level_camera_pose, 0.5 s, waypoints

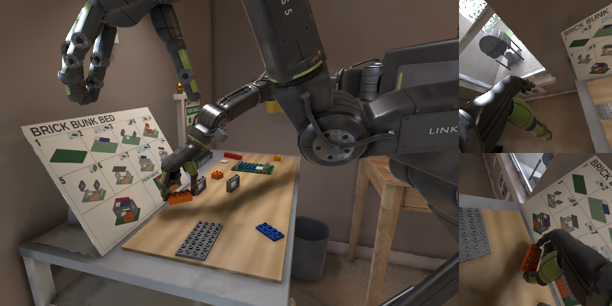R -136 290 627, -1 100 -1, -90 -1 -44, 39, tips 15 10 124, 15 83 125, 6 44 68, -10 41 61, -22 40 55. L -101 11 300, 0 100 0, 100 0 9, 96, tips 15 12 123, 21 -106 124, 4 -106 125, -13 -107 122, -28 -104 102. Base. Camera 348, 0 27 96, 100 0 0
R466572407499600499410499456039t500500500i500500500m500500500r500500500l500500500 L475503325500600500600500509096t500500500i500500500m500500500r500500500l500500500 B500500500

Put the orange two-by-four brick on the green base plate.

R484565434500600499403500477024t502522497i502478497m500500498r500501498l500501498
